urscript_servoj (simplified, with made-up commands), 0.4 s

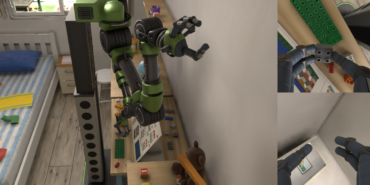R joints 66 55 138 11 -109 18, 308 -686 1037, 33 -78 53, -49 34 80, 44, tips 0 -31 146, 12 29 146, -12 29 146. L joints -78 3 70 25 -102 36, 101 -120 87, -1 -7 -100, -76 65 -4, 26, tips 0 21 144, 12 -22 146, -12 -22 146. Torso joints 817. Base. Camera 108 -1271 1305, 7 79 -61, 100 -7 2
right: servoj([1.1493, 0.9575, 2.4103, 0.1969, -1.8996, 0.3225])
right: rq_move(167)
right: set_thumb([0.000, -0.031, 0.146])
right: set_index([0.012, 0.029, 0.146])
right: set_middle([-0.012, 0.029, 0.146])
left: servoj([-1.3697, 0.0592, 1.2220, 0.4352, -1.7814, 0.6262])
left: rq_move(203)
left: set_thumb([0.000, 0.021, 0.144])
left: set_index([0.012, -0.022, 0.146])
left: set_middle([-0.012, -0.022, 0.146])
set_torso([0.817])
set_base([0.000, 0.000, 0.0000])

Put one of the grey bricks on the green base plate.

right: servoj([1.1481, 0.9587, 2.4127, 0.1960, -1.9022, 0.3223])
right: rq_move(166)
right: set_thumb([0.000, -0.030, 0.145])
right: set_index([0.012, 0.030, 0.147])
right: set_middle([-0.012, 0.030, 0.147])
left: servoj([-1.4304, 0.2948, 0.9436, 0.5784, -1.5507, 0.8827])
left: rq_move(233)
left: set_thumb([0.000, 0.002, 0.137])
left: set_index([0.012, -0.003, 0.139])
left: set_middle([-0.012, -0.003, 0.139])
